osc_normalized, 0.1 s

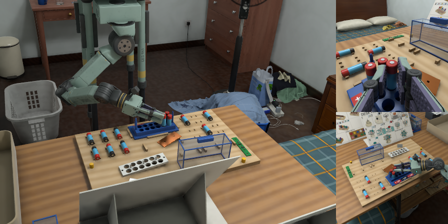R 717 38 88, 55 80 -25, 82 -57 -2, 17. Base. Camera 1818 -359 833, -79 31 -53, 34 94 4

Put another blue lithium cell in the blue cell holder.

[0.000, 0.000, -0.014, 0.000, 0.000, 0.000, 0.79, 0.000, 0.000, 0.000]
